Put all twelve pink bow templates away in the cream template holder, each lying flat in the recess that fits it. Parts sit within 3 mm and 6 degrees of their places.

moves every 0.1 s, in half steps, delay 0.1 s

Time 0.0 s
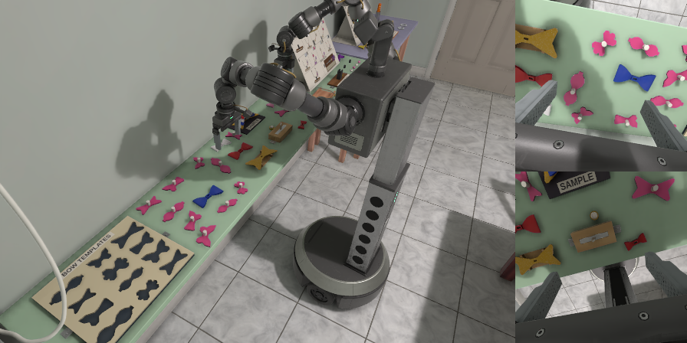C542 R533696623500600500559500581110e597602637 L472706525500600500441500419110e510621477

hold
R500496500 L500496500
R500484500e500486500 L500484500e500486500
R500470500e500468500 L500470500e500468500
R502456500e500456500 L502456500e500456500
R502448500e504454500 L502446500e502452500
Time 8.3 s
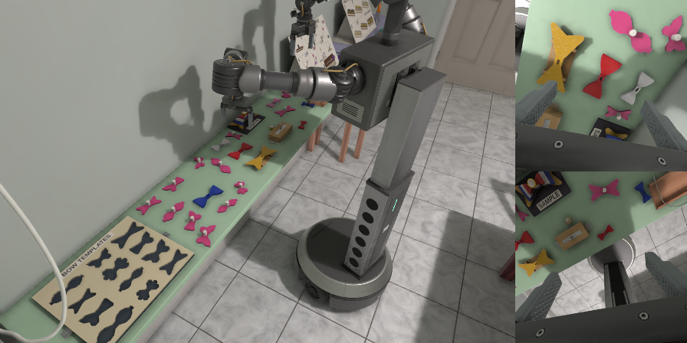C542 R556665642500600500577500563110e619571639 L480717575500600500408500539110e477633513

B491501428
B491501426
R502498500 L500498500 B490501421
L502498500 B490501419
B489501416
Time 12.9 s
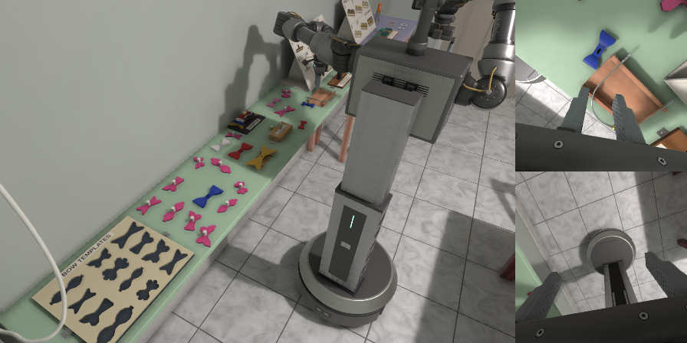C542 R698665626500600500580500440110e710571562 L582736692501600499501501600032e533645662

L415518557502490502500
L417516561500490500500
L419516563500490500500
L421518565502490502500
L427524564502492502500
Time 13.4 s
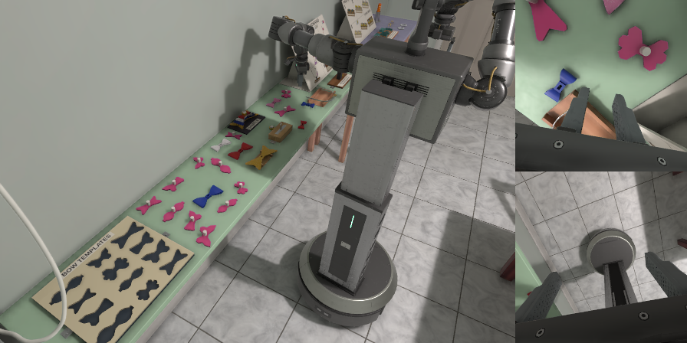C542 R698665626500600500580500440110e710571562 L562741706501600499492501600032e530647661

L439536556502492500500
L456544545500492500500
L477542525
L493534510502498502500
L500520502502498502500
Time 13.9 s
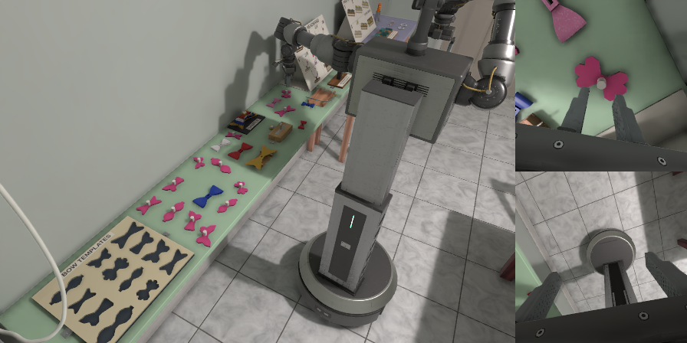C542 R698665626500600500580500440110e710571561 L547751719500600499486501599032e538652666

L502506500
hold
hold
L500508498
L500518494
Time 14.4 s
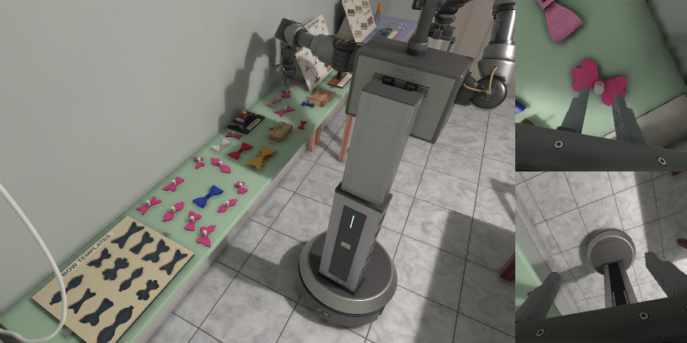C542 R698665626500600500580500440110e710571562 L547753719500600500485500599032e539652667

L500528494
L500532498
L500530500
L500520500500500500468
L502512500
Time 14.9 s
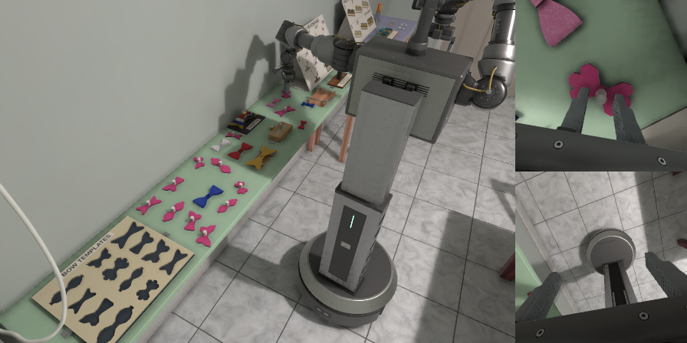C542 R698665626500600500580500440110e710571562 L547760719500600500485500599032e541656667

L502504500
hold
hold
hold
hold
L500484500
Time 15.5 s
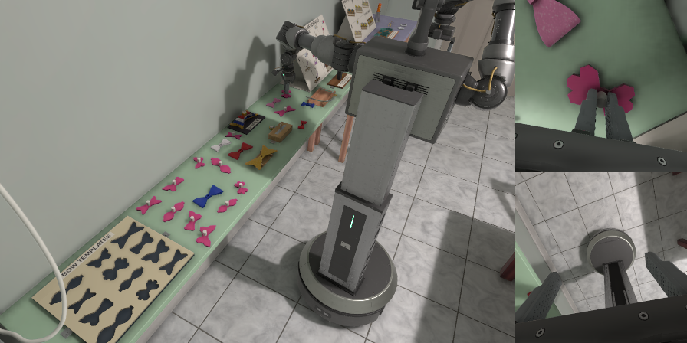C542 R698665626500600500580500440110e710571562 L547761719500600500485500599013e541656668

L502466498
L504440494
L505424488
L508422471
L515432453
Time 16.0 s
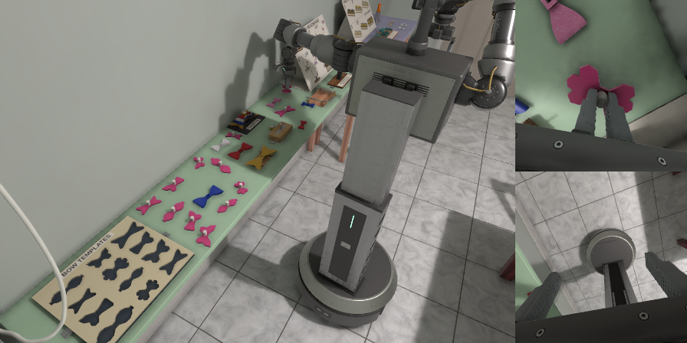C542 R698665626500600500580500440110e710571562 L548750718500600500485500599013e536651665

L520452435
L524470427
L520484437
L516494457
L509500479
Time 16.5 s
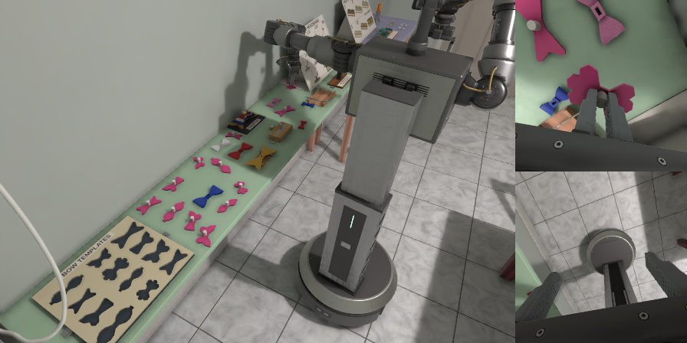C542 R698665626500600500580500440110e710571562 L552739702500600500485499599013e523649654

hold
hold
L500500498
hold
hold
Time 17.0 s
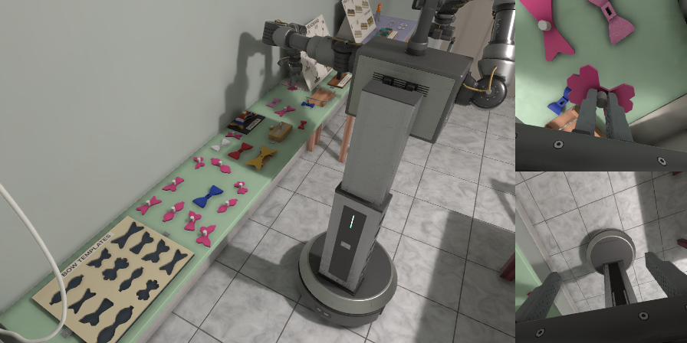C542 R698665626500600500580500440110e710571562 L553739700500600500485500599013e522649653

B496500501
B490500503
B482500506
B475500510
B466500513
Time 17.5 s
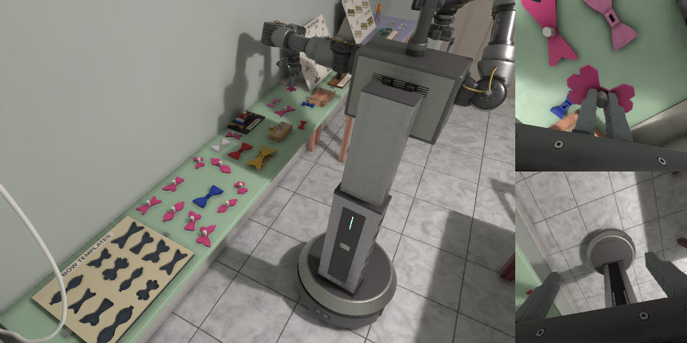C542 R694666623500600500580500440110e706571557 L549739695499600499484501599013e516649646

B460499514
B453499516
B448499517
B443499518
B439499520
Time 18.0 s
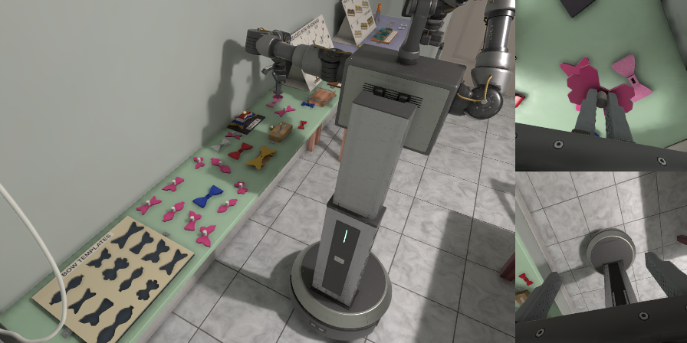C542 R677666609500600500583500444110e693571545 L529739674500600500479500598013e500649625

R498498496 B435499521
B430498522
B428498524
B428498523
B426499522
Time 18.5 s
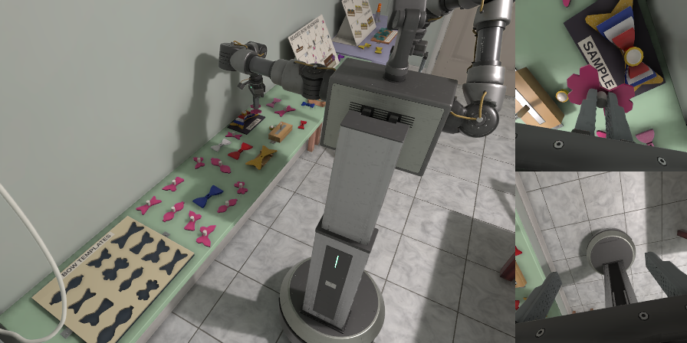C542 R650665584500600500587500451110e672572522 L497739636500600500471500596013e473649586

B426498522
B426498524
B430498523
L500500500 B431499521
B434499520
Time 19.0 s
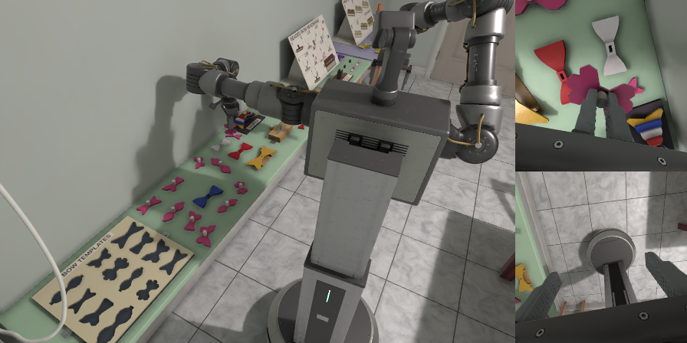C542 R624665553500600500591500459110e651571493 L467739592500600500463500593013e447649540

B437499520
B443499519
R504500502 B448499517
B454499515
B460499513
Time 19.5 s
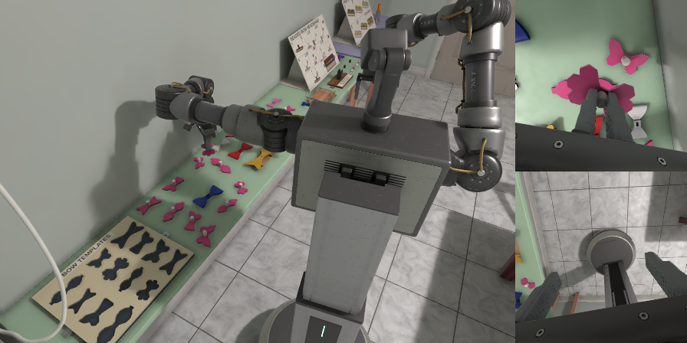C542 R603665524500600500594500466110e633571465 L443738551500600500456500590013e426649494

L502500504 B467499510
B473499508
B481500505
B490500502
hold
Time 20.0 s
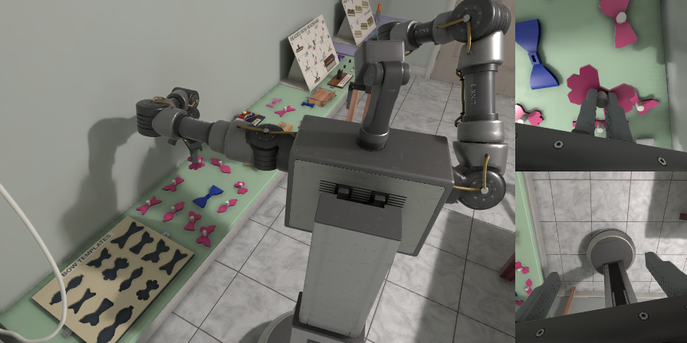C542 R594665511500600500595500469110e628571454 L434738533500600500453500588013e420649479

hold
hold
hold
L500498496
hold
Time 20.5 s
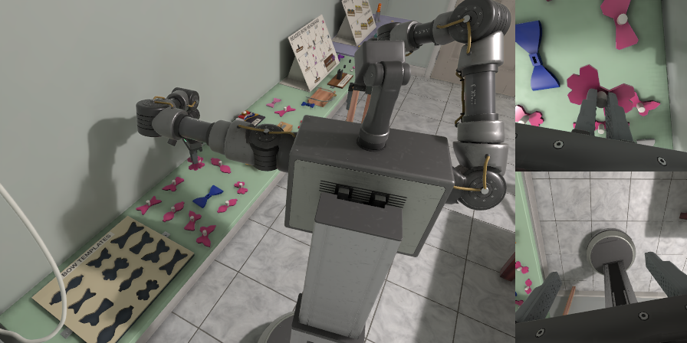C542 R595666512500600500595500469110e628571455 L434739534500600499453500588013e420649479

hold
hold
L495500488500502500500
L486500469500504500500
L473498441500508500500
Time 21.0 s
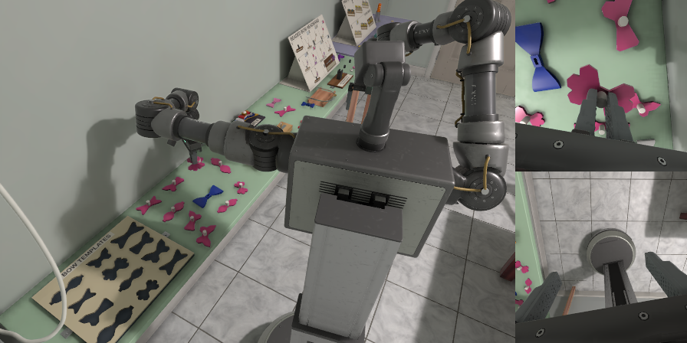C542 R595665511500600500595500469110e627571455 L434739532500600500454500589013e419649478

L464498422500512500500
L459500408500516500500
L456500400500518500500e476498397
L454500398500518500500e480478397
Re498502498 L454500398500518500500e489460404
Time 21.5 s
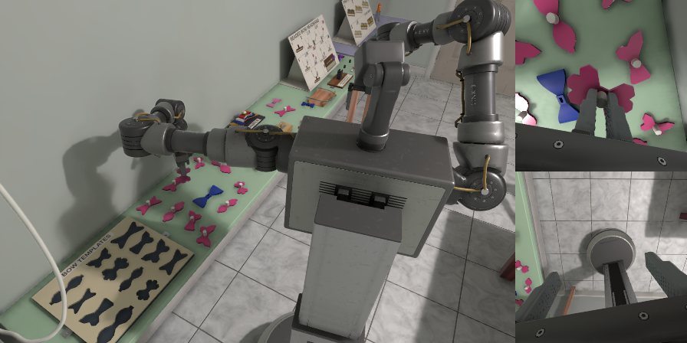C542 R594665511500600500595500469110e628571455 L424739512500600500464500593013e413652456

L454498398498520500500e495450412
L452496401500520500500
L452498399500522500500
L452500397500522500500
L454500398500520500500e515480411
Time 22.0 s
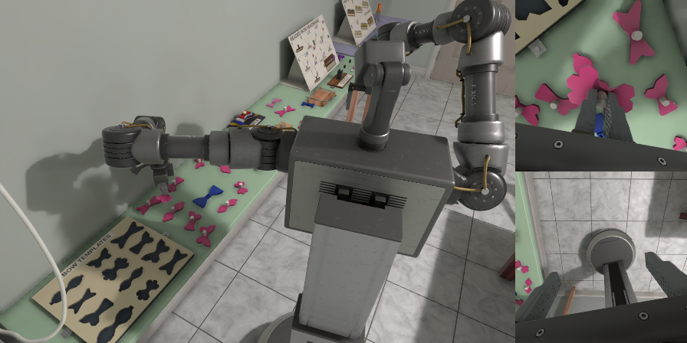C542 R595665511500600500595500469110e627571455 L410738483500600500484500599013e412640428

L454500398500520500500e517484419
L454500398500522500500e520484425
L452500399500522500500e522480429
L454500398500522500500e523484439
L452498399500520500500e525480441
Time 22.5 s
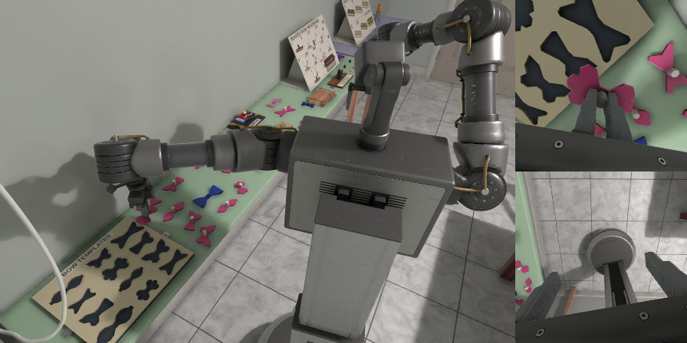C542 R595665511500600500595500469110e627571455 L397739457500600500503500600013e417635408

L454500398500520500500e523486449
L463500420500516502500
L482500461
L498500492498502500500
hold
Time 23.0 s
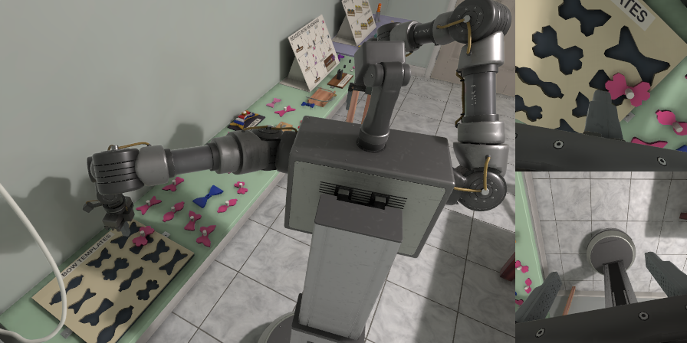C542 R595665511500600500595500469110e627571455 L388739438500600500516500599000e420633400

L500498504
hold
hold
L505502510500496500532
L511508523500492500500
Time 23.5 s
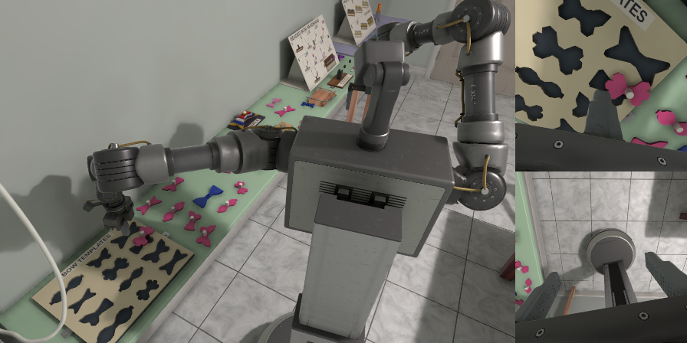C542 R595665511500600500595500469110e627571455 L388738439500600499516501599000e420633401

L518516543500486500500
L525522553500480500500
L525528553500478500500
L520532543502480500500
L511532525502486500500
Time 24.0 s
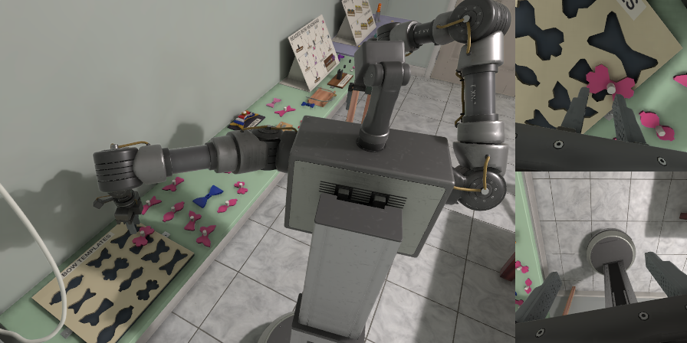C542 R595665511500600500595500469110e627571455 L393744450500600500501500600032e416639407

L505528510500490500500
L502516502
hold
hold
hold
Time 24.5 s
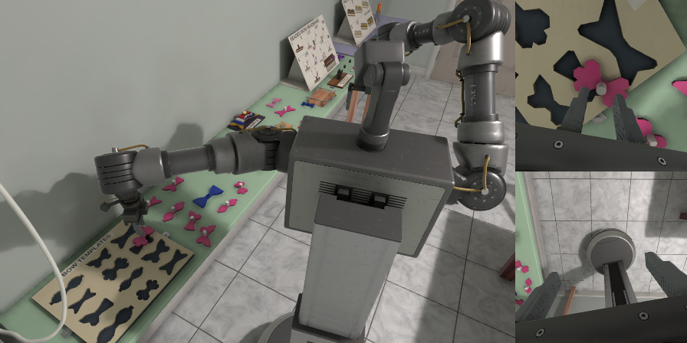C542 R595665511500600500595500469110e627571455 L394749452500600500495500600032e416642409

hold
L500510500
L500520500
L500528500e498524500
L500532500
L502530500
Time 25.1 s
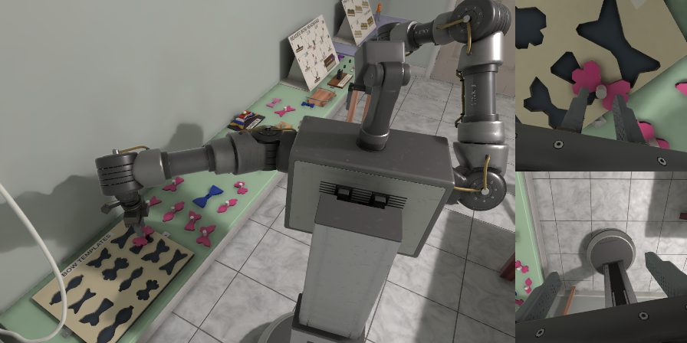C542 R595665511500600500595500469110e627571455 L394752452500600500495500600032e415644409

L502520500
L500510502
hold
hold
L502500498500500500468
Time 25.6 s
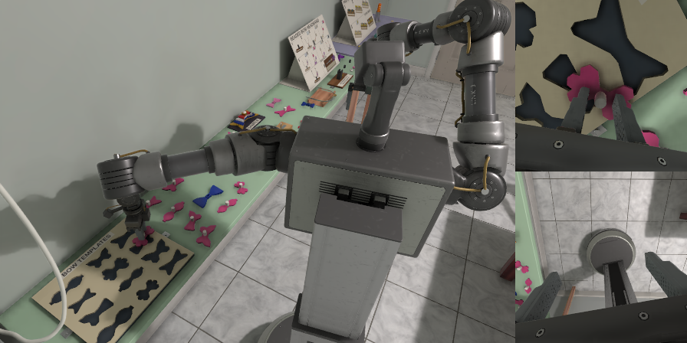C542 R595665511500600500595500469110e627571455 L394757453500600500495500600032e415648410

hold
hold
L500500500
hold
hold
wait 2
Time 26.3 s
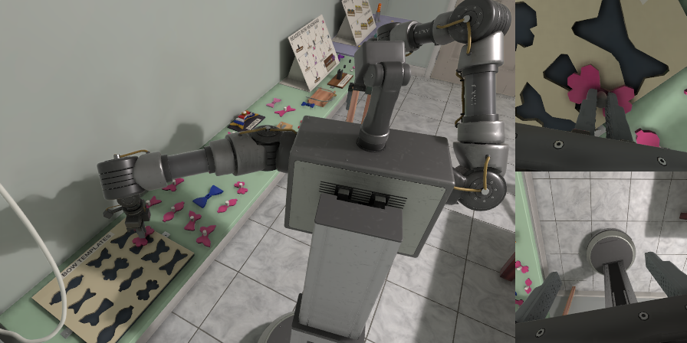C542 R595665511500600500595500469110e627571455 L394757452500600500495500600013e415648410

L500486500
L500468498
L500444492500504500500
L495430484500510500500
L484432463500514500500
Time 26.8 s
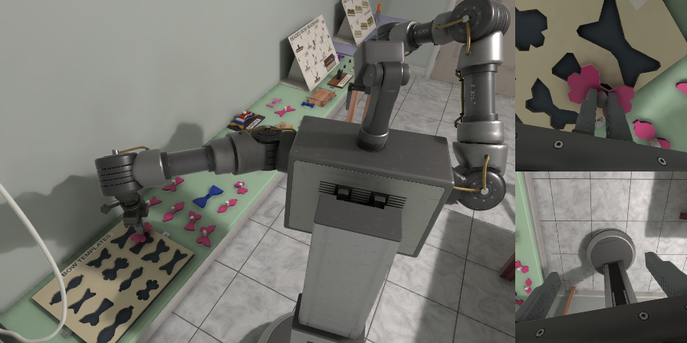C542 R594665511500600500595500469110e627571455 L394749452500600500497500600013e416643409

L475444441500516498500e522460457
L464464422502518498500e523470455
L457482410500518500500e522478461
L454500402500520500500
L459512408500520500500
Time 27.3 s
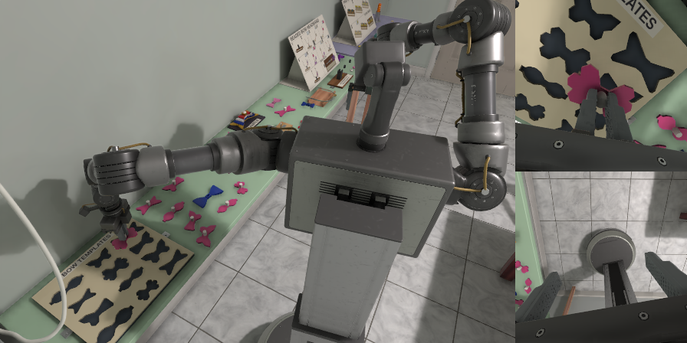C542 R595665511500600500595500469110e627571455 L385739434500600500512500599013e420633399

L466528422500516500500
L475540443500514502500
L486542467500510502500
L493534486498506502500
L498520498
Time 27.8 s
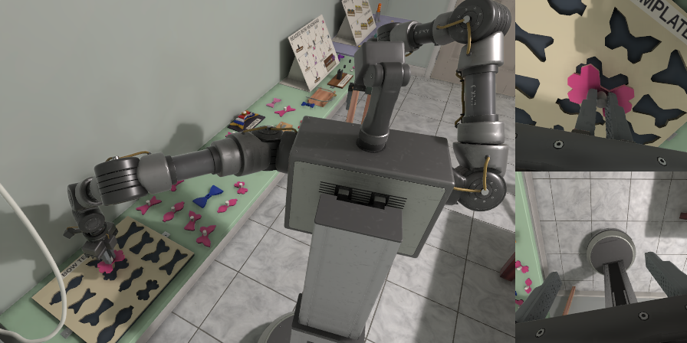C542 R594665511500600500595500469110e627571454 L378748418500600500525500597013e421638396

hold
L502500500
hold
hold
hold
L502520504
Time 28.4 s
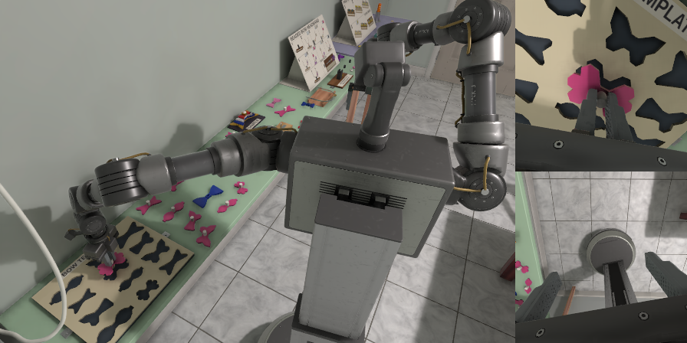C542 R595665511500600500595500469110e627571454 L378749418500600500526500597013e421639396

L504538506
L502538506
L500526502
L500516500
L502512500
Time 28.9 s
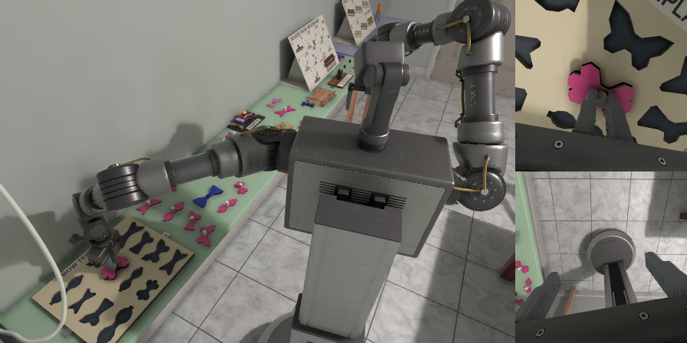C542 R594665511500600500595500469110e627571454 L378757419500600500526500597013e420645398

L502510500
L500510500
hold
hold
hold
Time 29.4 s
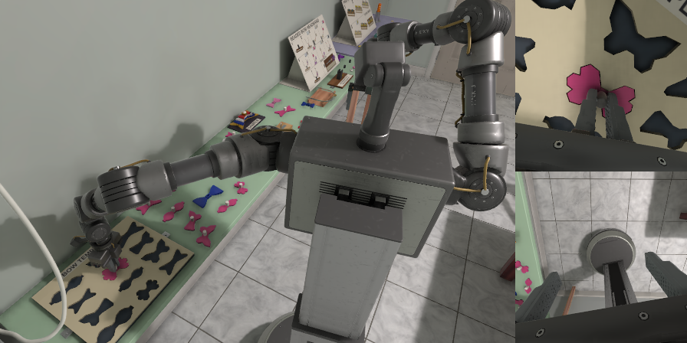C542 R595665511500600500595500469110e627571454 L378759419500600500526500597013e420647398

L502500498500500500519
hold
hold
hold
L500492502
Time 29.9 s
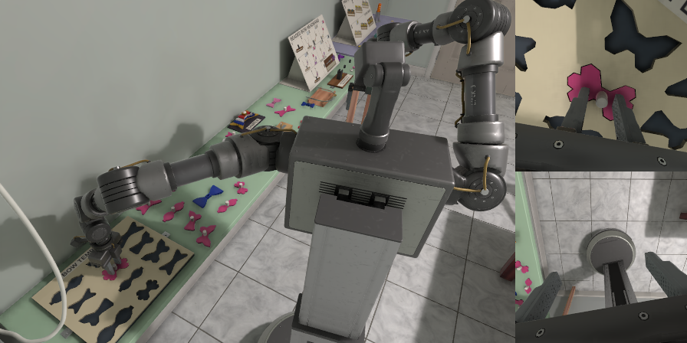C542 R595665511500600500595500469110e627571454 L378759419500600500526500597032e420647398

L500476502
L504454504500498500500
L510432507500492500500e513452481
L527430524500488500500
L549442543500484500500
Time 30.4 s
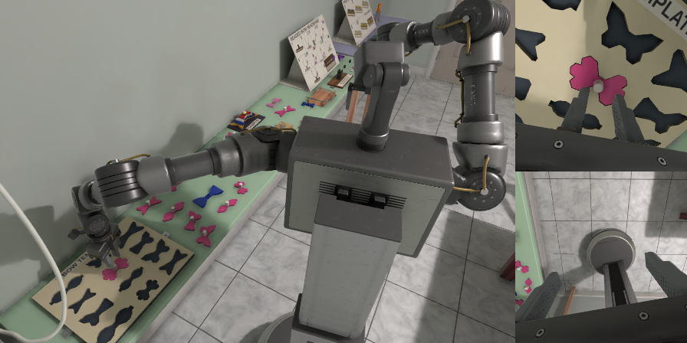C542 R594665511500600500595500469110e627571455 L380748420500600500522500598032e421640396

L566462562500482500500
L576480574500478498500
L581494580500476498500
L583500581502476498500
L585500579502476500500e487518519
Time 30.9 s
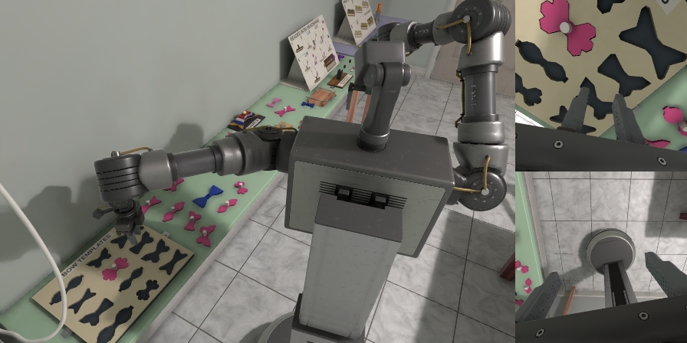C542 R595665511500600500595500469110e627571455 L399741437500600500503500600032e423633395

L582500577500476500500e480518533
L583500579500474500500e475518548
L583500579500474498500e471518562
L583502579500476498500e470518574
L583508579500478498500e469520588
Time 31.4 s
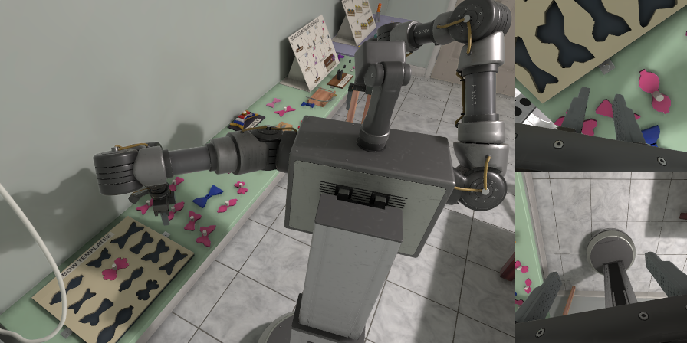C542 R595665511500600500595500469110e627571455 L421741458500600500481500598032e417638405

L574522570500478500500e473532590
L563538559500480500500
L542546536500486498500
L521544519500490498500
L506532506
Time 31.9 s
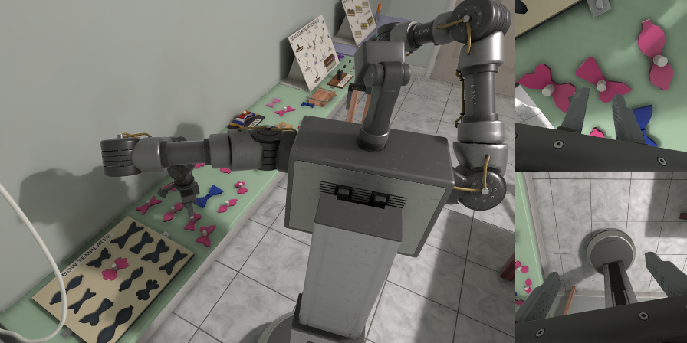C542 R595665511500600500595500469110e627571455 L437749473500600500465500594032e411645427

L500514498
hold
hold
hold
hold
